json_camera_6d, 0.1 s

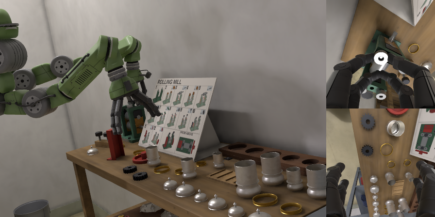R -86 42 1355, 37 92 10, 80 -37 47, 126, tips 18 -74 147, 18 74 147, -18 74 147, -18 -74 147. L -120 -31 1895, 9 97 22, -53 24 -81, 16, tips 19 16 145, 18 -16 146, -18 -5 145, -18 4 146. Base. Camera 430, -17 -97 -16
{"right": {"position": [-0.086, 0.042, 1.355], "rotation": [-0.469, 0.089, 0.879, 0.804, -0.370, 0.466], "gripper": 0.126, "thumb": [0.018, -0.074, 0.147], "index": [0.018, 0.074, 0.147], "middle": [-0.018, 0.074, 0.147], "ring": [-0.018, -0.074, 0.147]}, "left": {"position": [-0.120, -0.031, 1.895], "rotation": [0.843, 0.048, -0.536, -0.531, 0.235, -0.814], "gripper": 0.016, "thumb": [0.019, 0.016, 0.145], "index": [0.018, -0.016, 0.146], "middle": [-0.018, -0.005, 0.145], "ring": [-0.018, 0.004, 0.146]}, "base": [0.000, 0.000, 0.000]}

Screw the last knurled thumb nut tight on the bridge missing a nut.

{"right": {"position": [-0.086, 0.042, 1.355], "rotation": [-0.469, 0.090, 0.879, 0.804, -0.370, 0.466], "gripper": 0.126, "thumb": [0.018, -0.074, 0.147], "index": [0.018, 0.074, 0.147], "middle": [-0.018, 0.074, 0.147], "ring": [-0.018, -0.074, 0.147]}, "left": {"position": [-0.117, -0.033, 1.899], "rotation": [0.666, 0.114, -0.737, -0.738, 0.240, -0.631], "gripper": 0.001, "thumb": [0.019, -0.016, 0.126], "index": [0.018, 0.030, 0.113], "middle": [-0.018, 0.037, 0.108], "ring": [-0.018, -0.040, 0.107]}, "base": [0.000, 0.000, 0.000]}
